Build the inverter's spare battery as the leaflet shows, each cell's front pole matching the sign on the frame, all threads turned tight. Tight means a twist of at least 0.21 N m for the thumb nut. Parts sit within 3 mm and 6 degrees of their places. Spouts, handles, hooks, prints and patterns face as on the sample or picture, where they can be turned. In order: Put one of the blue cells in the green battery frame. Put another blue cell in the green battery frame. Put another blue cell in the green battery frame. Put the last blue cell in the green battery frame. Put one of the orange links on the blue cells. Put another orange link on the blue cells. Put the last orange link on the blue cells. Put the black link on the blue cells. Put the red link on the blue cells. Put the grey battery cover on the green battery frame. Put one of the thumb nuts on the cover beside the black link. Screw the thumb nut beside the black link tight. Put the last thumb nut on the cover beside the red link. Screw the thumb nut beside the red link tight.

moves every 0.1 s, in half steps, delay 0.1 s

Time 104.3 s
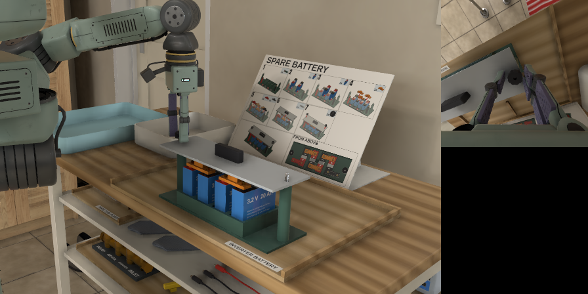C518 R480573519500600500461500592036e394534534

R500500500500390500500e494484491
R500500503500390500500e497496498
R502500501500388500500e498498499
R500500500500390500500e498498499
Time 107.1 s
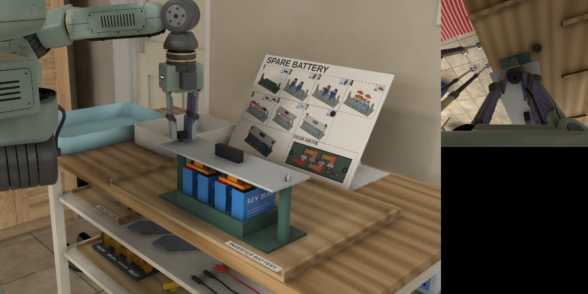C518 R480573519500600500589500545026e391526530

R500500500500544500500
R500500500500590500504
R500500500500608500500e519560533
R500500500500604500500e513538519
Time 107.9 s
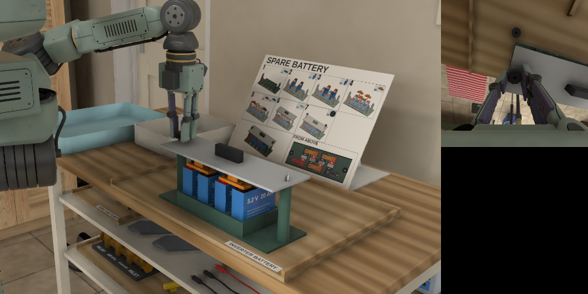C518 R480573519500600500579500438026e395536536

R501500498498610499500e498494496
R501500498498608499500e498498499
R501500498500608500500e503504502
R501500498500608500500e502502501
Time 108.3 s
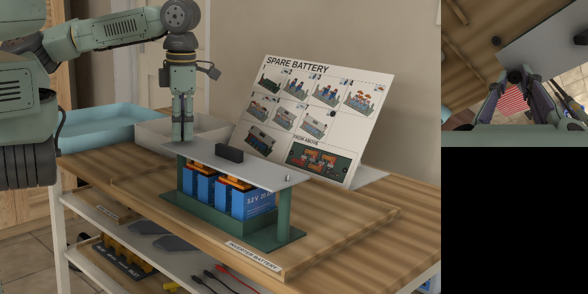C518 R480573519500600500509500400026e395536536

R501500498498608499500e498500499
R501500498498608499500e498498499
R501500498500610500500e498498499
R500500497500610500500e503506502
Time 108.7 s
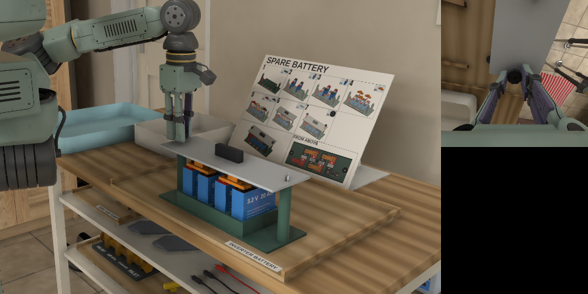C518 R480573519500600500435500424026e395536536

R500500497500610500500e502502501
R500500497499608502500e497492498
R500500497499608502500e500498500
R500500497500608500500e500500500
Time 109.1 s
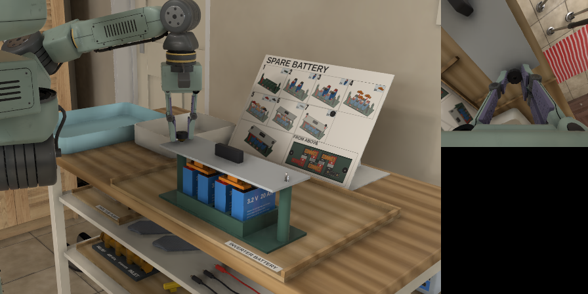C518 R480573519500600500400500495026e395536536

R500500497499608502500e503504502
R500500497499608502500e503504502
R500500497500608500500e500500500
R498500499500606500500e500506503
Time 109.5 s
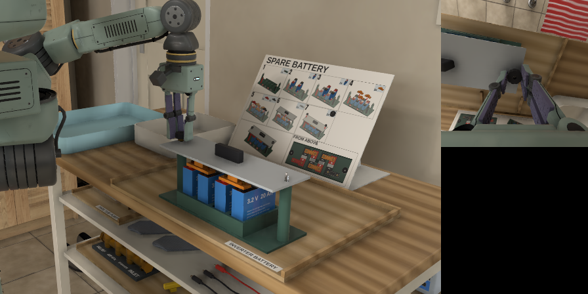C518 R480573519500600500428500569026e395537536

R498500499499608502500
R498500499499600502500e515530513
R498500499500564500500
R498500499500522500500e500500500
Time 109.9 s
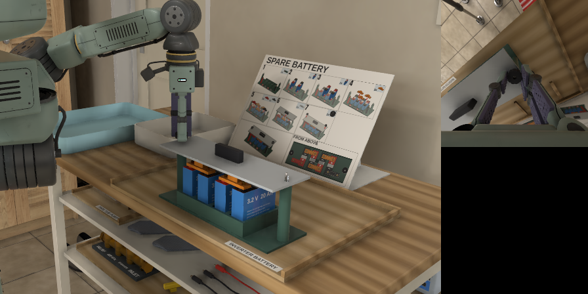C518 R480573519500600500498500600026e397541538

hold
hold
R498500499499478502510
R498500499499454502508
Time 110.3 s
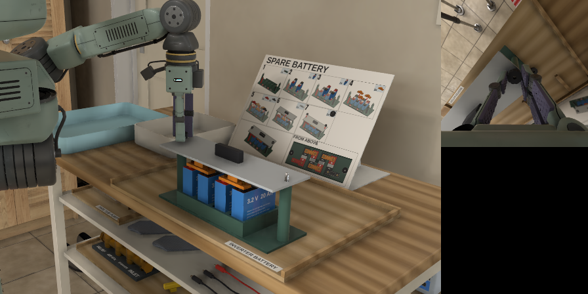C518 R480573519500600500508500600026e397541538

R498498499500426500500
R500498500500400500500e479446473
R500500500500392500500
R500500500500390500500e488462479
